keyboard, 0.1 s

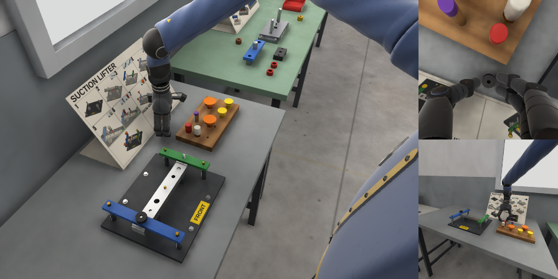R -164 825 894, -1 100 0, -7 0 -100, 31, tips 0 -27 175, 15 26 177, -15 26 177. Base. Camera 856, 0 71 71, 100 0 0

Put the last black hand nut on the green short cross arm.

> f2 x6 thumb 0 -2 1 index 0 1 1 middle 0 1 1
